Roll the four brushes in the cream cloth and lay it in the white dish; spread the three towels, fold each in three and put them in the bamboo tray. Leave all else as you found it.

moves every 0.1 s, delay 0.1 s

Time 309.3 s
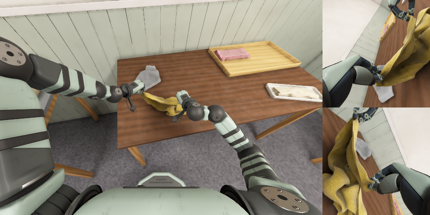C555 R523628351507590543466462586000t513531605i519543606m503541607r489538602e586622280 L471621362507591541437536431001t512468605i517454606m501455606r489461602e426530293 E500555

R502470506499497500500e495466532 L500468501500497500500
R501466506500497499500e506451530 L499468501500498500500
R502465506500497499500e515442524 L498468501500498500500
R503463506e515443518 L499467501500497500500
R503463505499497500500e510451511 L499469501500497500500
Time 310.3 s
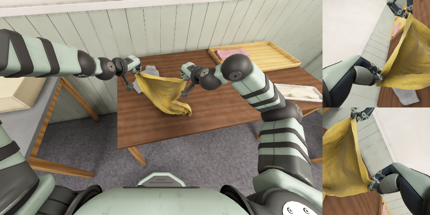C555 R525594360504590543457462582000t513531605i519543606m503541607r489538602e591578298 L470589364504589545446540426001t512468605i517454606m501455606r489461602e429512275 E500555

R500468507507501502500e505473496 L500471503506495498500
R501468508507501502500e504473495 L500470504507495497500
R500468508507501502500e503477495 L500470504507495497500
R500468508507501502500 L500471504507495498500
R500469508508502502500 L499471505507495498500
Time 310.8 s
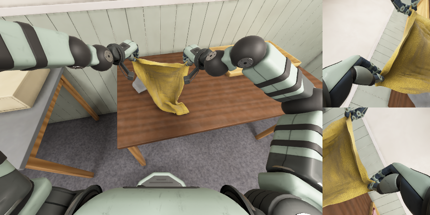C555 R525577365502585553460452578000t513531605i519543606m503541607r489538602e594563296 L469574367503583555455550426001t512468605i517454606m501454606r489461602e431508268 E500555

R500469508508502502500 L500472505507495498500
R500469509507501502500 L500471505507495497500
R500469508507501502500 L500472505507495497500
R499470508508502502500 L500472505507495497500t506462478
R499470508509503503500e496498502 L499473506508495497500
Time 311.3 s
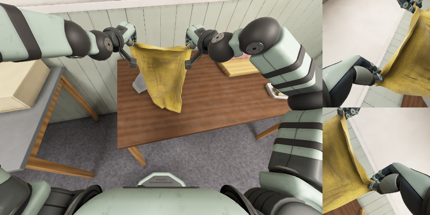C555 R526561370500577564464441572000t513531605i519544606m503541607r489538602e593557295 L469559370501576565464561429001t512468605i517454606m501454606r489461602e434505264 E500555

R500471508509503504500e496500503 L499473507509495496500
R500471508510504505500i497479489 L500474507509496495500
R500472508510504505500 L500475507509496495500
R499474507509504504500 L499477506508496496500
R499478505508504504500 L499481505507497497500
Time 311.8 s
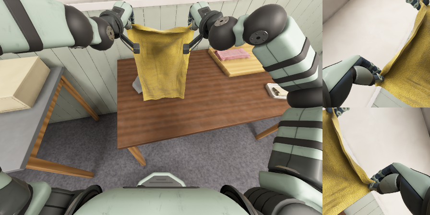C555 R526546376499566576473427563000t513531605i518544606m503542607r489538602e591556296 L469545375500565576475573437001t512467605i517454606m501454606r489461602e437504263 E500555

R499485502506503503500 L500486504505498498500
R500491501504501502500 L500492502503499499500
hold
hold
hold
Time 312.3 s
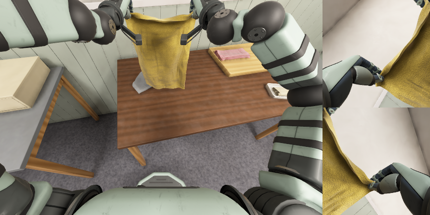C555 R526539378500558581479421557000t513532605i518544606m503542607r489538602e590554296 L469538377500559581479579442001t512467605i517454606m501454606r489461602e438504263 E500555

hold
hold
hold
R499499498
hold
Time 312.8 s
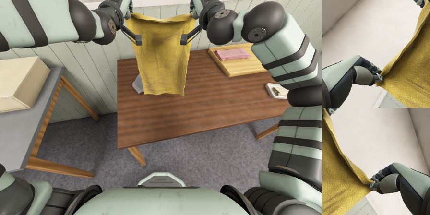C555 R526539378499558581479421557000t513532605i518544606m503542607r489538602e590555296 L469539377500559581479579442001t512467605i517454606m501454606r489461602e438504263 E500555

hold
hold
hold
hold
hold
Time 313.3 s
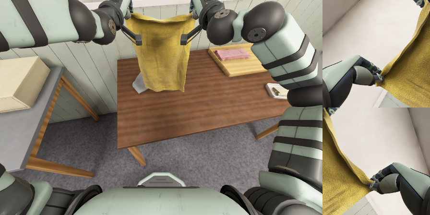C555 R526539378499558581479421557000t513532605i518544606m503542607r489538602e590554296 L469539377500559581479579442001t512467605i517454606m501454606r489461602e438504263 E500555

hold
hold
hold
hold
hold
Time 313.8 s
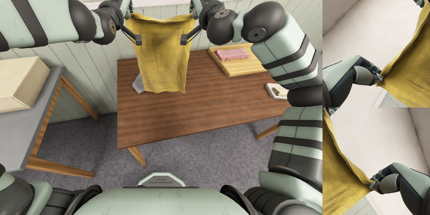C555 R525539378499558581479421557000t513532605i518544606m503542607r489538602e590554296 L469539377500559581479579442001t512467605i517454606m501454606r489461602e438504263 E500555

hold
B500498501
B501493502
B503485504
L502499499 B504476506
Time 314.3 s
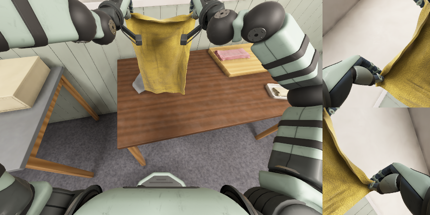C555 R526539378500558581478421557000t513532605i518544606m503542607r489538602e591554296 L469539377500559581479579442001t512467605i517454606m501454606r489461602e439504263 E500555

B505467509
B506460511
B507454513
B508449514
B509443515
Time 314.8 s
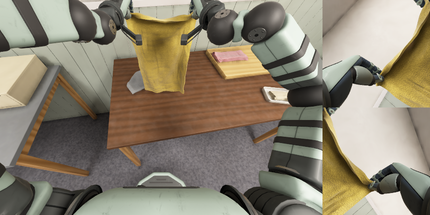C555 R526539378500558581479421557000t513532605i518544606m503542607r489538602e591555296 L469539377500559581479579442001t511467605i517454606m501454606r489461602e438504263 E500555

B510439517
R502500499 B511436518
B512433518
B512432518
B511432519
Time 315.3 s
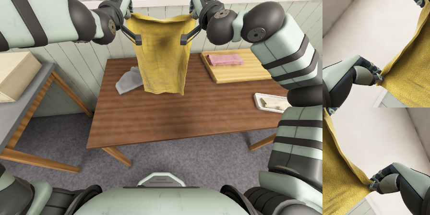C555 R525539378500558581479421557000t513532605i518544606m503542607r489538602e591554297 L469539377500559581479579442001t511467605i517454606m501454606r489461602e438504264 E500555

B511434519
B510436518
B510439517
B510442516
B509448514
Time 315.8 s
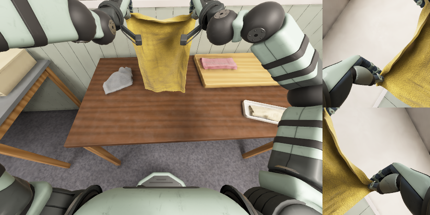C555 R525539378499558581479421557000t513532605i518544606m503542607r489538602e590554296 L469539377500559581479579442001t511467605i517454606m501454606r489461602e438504263 E500555

B508453513
B506460511
B505467509
B504474507
B503483505
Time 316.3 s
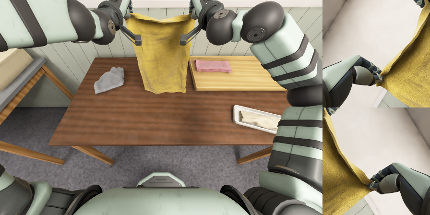C555 R525539378499558581479421557000t513532605i518544606m503542607r489538602e589554296 L469539377499559581479579442001t511467605i517454606m501454606r489461602e437504263 E500555

B501491502
hold
hold
hold
hold
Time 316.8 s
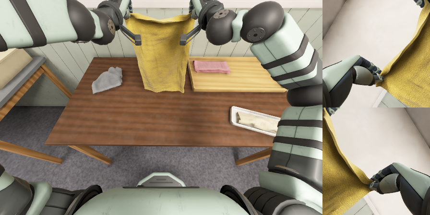C555 R525539378499558581479421557000t513532605i518544606m503542607r489538602e590554296 L469539377500559581479579442001t511467605i517454606m501454606r489461602e438504263 E500555

hold
hold
hold
hold
hold
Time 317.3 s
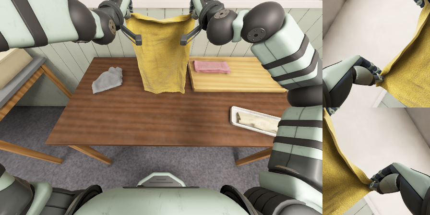C555 R525539378499558581479421557000t513532605i518544606m503542607r489538602e590554296 L469539377500559581479579442001t511467605i517454606m501454606r489461602e438504263 E500555

hold
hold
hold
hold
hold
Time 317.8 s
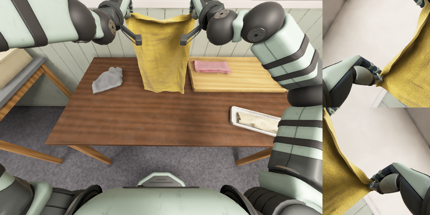C555 R525539378499558581479421557000t513532605i518544606m503542607r489538602e590554296 L469539377500559581479579442001t511467605i517454606m501454606r489461602e438504263 E500555

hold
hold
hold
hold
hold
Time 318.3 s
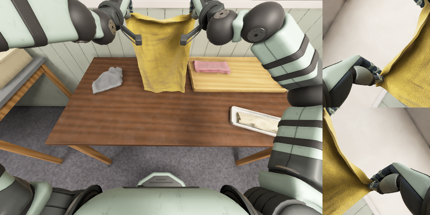C555 R525539378499558581479421557000t513532605i518544606m503542607r489538602e590554296 L469539377500559581479579442001t511467605i517454606m501454606r489461602e438504263 E500555

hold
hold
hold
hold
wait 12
R500499502 L500499502
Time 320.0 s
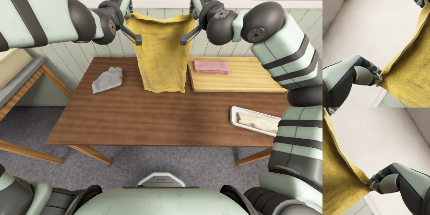C555 R525539378499558581479421557000t513532605i518544606m503542607r489538602e590554296 L469539377500559581479579442001t511467605i517454606m501454606r489461602e438504263 E500555

R501499507501500500500 L500499507501500500500
R503500515 L501500516502500499500
R505501523501501501500 L501501523502499499500
R506501529502501501500 L501502530502499499500
R506502533503501501500 L502502533503499499500
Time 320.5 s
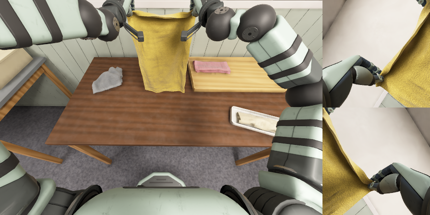C555 R527539386500558582480420556000t513532605i518544606m503542607r489538602e590555297 L470539386500558582480580443001t511467605i517454606m501454606r489461602e440507269 E500555

R505502533503501501500e489506508 L502502533503500499500
R504503532503501501500e486507510 L501502532503500499500
R503504532503501501500 L500502532503499499500
R502504532503501501500 L500503532504499499500
R501507532504501501500 L500507532504499499500
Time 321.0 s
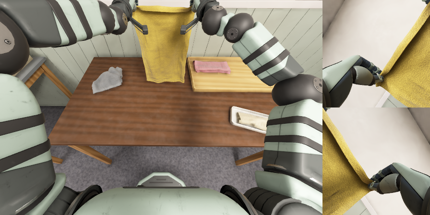C555 R529541404500554584482417553000t513532605i518544606m503542607r489538602e584557300 L471540404500554584482583447001t511467605i517454606m501454606r489461602e444516283 E500555

R501510532505500501500 L500510531505500499500
R500511528504500501500 L499511527505500499500
R499510523504500501500 L499511523504499499500
R499508515 L499508515503499499500
R500505508502501500500 L499504507
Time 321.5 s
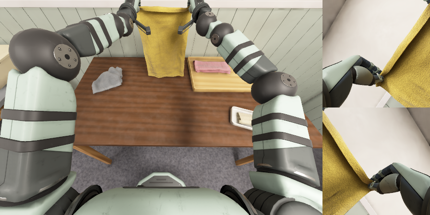C555 R530547420500548588484413547000t513532605i518544606m503542607r489538602e573559305 L471546419500548588484587453001t511467605i517454606m501454606r489461602e448531296 E500555

L500500501
hold
hold
hold
hold
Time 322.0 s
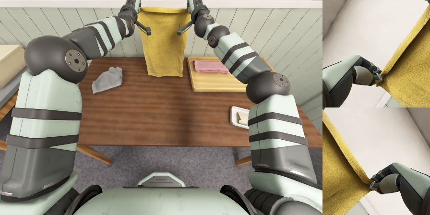C555 R530548421500547588484413547000t513532605i518544606m503542607r489538602e570560306 L471546421500547588484587453001t511467605i517454606m501454606r489461602e449535299 E500555

L499500498
hold
hold
R500501496 L499501496
R500504493499500500500 L499504493499500500500
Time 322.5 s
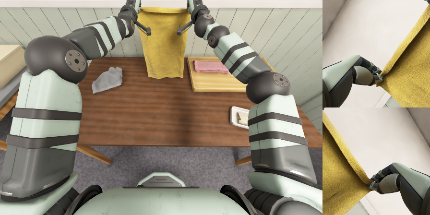C555 R530548421500547588484413547000t513532605i518544606m503542607r489538602e570560306 L471547421500547588484587453001t511467605i517454606m501454606r489461602e449535299 E500555

R500509488497500500500e508508500 L499509488497500500500
R500513483496500500500 L499512483496500500500
R500518479494500500500 L499516479495500500500
R500519478494500500500 L499519478494500500500
R500521477494500500500 L499521477494500500500
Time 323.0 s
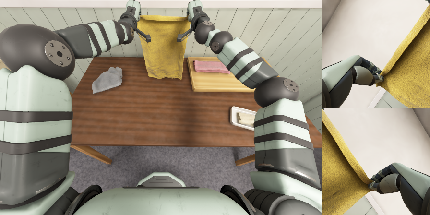C555 R530556413500554584484417554000t513532605i518544606m503542607r489538602e579564304 L471555413500554584484583447001t511467605i517454606m501454606r489461602e446528294 E500555

R499521478494500500500 L499522477494500500500
R499521478494500500500 L498522478494500499500
R499521477494499500500 L498521478494500499500
R500522477494499500500 L499521477494500500500
R500521478495500500500e511510494 L500521477494500500500
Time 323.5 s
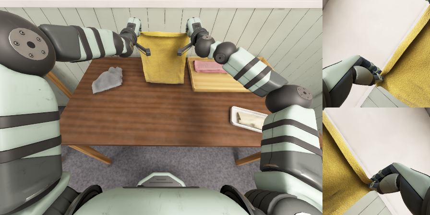C555 R530568401500563578484423562000t513532605i518544606m503542607r489538602e588567300 L471567401500563578484577438001t511467605i517454606m501454606r489461602e444522290 E500555

R500521478495500500500e510512496 L499521478495500500500
R499522478494500500500e508512495 L499522478494500500500
R499522478494500500500 L499522478494499500500
R499521478494500500500 L499521477494499500500
R500521477494500500500 L499521477495500500500
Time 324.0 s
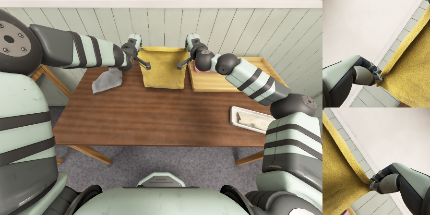C555 R530579391500569572484429569000t513532605i518544606m503542607r489538602e592572298 L471578391500570572485571431001t511467605i517454606m501454606r489461602e443520288 E500555

R500521477495500500500 L499522477495500500500
R500522478495500500500 L499522478495500500500
R499522478495500500500 L499521478495500500500
R499521478495500500500 L499521478495500500500
R499522478494500500500e504511497 L499522478494500500500
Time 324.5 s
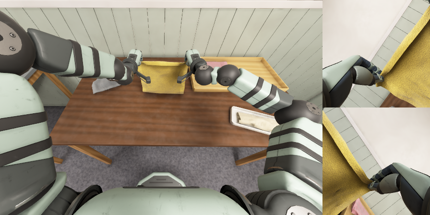C555 R529591380499576565485436575000t513531605i518544606m503542607r489538602e597575294 L471590379500576565484565425001t511468605i517454606m501454606r489461602e442519286 E500555

R500521478494500500500e504511497 L499522477494500500500
R500522478494500499500e502510497 L499522477495500500500
R500521478495500499500 L499521478495500500500
R499522478495500500500 L499521478495500500500
R499522477495500500500 L499522477494500500500
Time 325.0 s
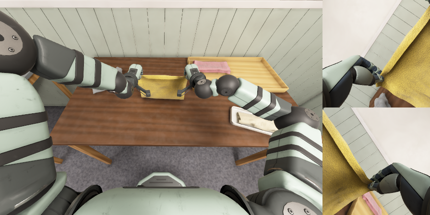C555 R530603368500582557484443581000t513531605i518544606m503541607r489538602e599580292 L471602368500582558484557419001t511468605i517454606m501454606r489461602e441520287 E500555

R500521478494500500500 L499522477494500500500
R500521478494500500500 L500521478495500500500
R499521477494501500500 L499522478495500500500
R499522477494501500500e497511501 L499522477494500500500
R499521478493500500500e496511501 L499522477493499500500
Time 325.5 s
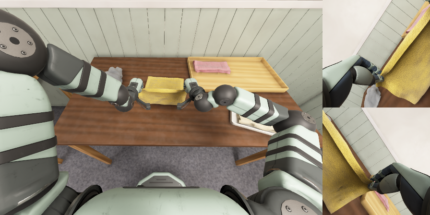C555 R530615357500587549485452586000t513531605i518544606m503541607r489538602e600583291 L471614356500587549484549414001t511468605i517454606m501454606r489461602e443522289 E500555

R500521478493500500500 L500521477493499500500
R499521477493500500500e496501503 L500521477493500500500
R499522477492501500500e494493507 L499521477492500500500
R498521478492501500500e493487509 L499521478492499500500
R499520478492500499500e494485508 L499522477492499500500
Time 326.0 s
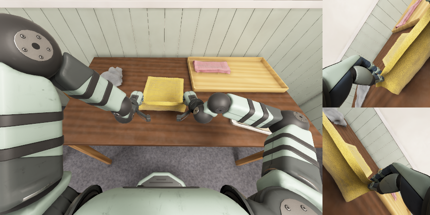C555 R530627345499593537486463592000t513531605i518543606m503541607r489538602e598586293 L471625345500593537485537408001t511468605i517455606m501454606r489461602e445525292 E500555

R499521477492500500500e494485506 L500521477492500500500
R499521477492501500500e492486508 L500521477492500500500
R499520476492501500500e490486509 L500520477493499500500
R499520476492500500500e492486507 L499521475492500500500
R499519476491500500500e491486507 L499519476492500500500
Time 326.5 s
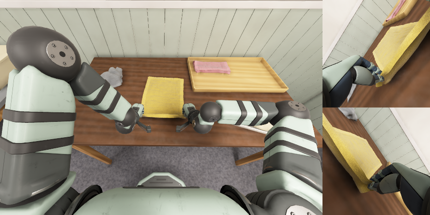C555 R530638333500597524486476596000t513531605i518543606m503541607r489538602e594578297 L471637333500597524486524404001t511468605i517455606m501455606r489461602e449530296 E500555

R499518475491500500500e491487507 L499519475491500500500
R499518475491500500500e490487506 L500518475491500500500
R499516477492500500500e489487505 L500516477492500500500
R499513480493500499500e489492506 L500513480493500500500
R499509485495500499500e491495504 L499510485495500500500
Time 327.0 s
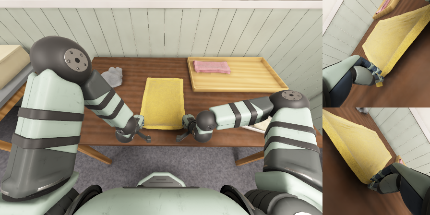C555 R530648321500600509486491599000t513531605i518543606m503541607r489538602e589571300 L471647320500600509486509401001t512468605i517455606m501455606r489461602e451535299 E500555

R499505490497500500500e495495502 L499506490497500500500
R499502495
R500500497 L500499498
R500499498
hold
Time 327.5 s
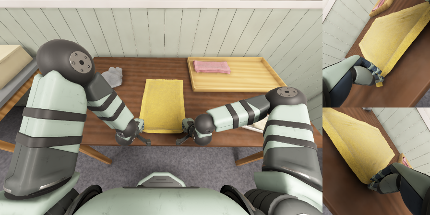C555 R530650317500600506486494599000t513531605i518543606m503541607r489538602e586569302 L471649317500600505486505401001t512468605i517455606m501455606r489461602e452537300 E500555

Rr500501500 Lt506462479m503511494
R500500498t503526487i499488494m501494495r500506501 L499501498t504473486i499513493m502505496r499495501
R500502498t501504497i500505500m500511500r499513501e499496499 L499502498t502496497i500496499m502494499r499484502
R500502497t499488499i499516500m500520500r500519500e497494501 L499502497t501513499i501484500m501487499r499480501
R500500497t498485500i497518500m500515499r500519500e497494501 L499501497t501516500i501485500m501486500r500486500
R499500496498500500500t498485500i497515498m500512498r501511499e499496501 L499500496499500500500t500516500i501488499r501492499
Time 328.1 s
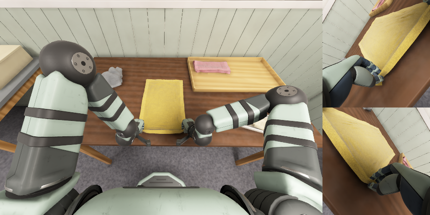C555 R530651317500600506486494599007t514530604i519549606m503551607r488550603e585568302 L470650317500600505486505401007t513469604i517449606m503448605r488448603e452538301 E500555

R499499496t499493500i499506499m500504499r501505499 L499500497498500500500t500507500i500496499m500496500r501495499
R500499497499500500500t500498500i500501500 L499499497
R500499496i500499501 L499499497i500501500
R500499496499500500500 L500499496499500500500
R499498497498500500500t500501500i500499500 L501498497
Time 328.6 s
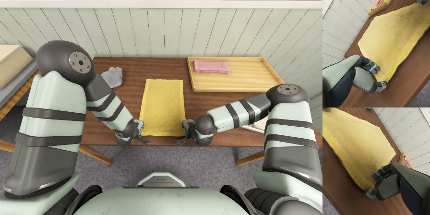C555 R530651316500600504486496599032t512517604i518562605m503562605r490561602e585566302 L470650315500600504486503401032t513483604i518438605m503439605r489439602e451537300 E500555

R499498497 L500498497499500499500
R499497497 L500497497
R499495497499500500500 L500495497499500500500
R498492498498500500500 L501493497498500500500
R498491498498500500500 L501492498497500500500
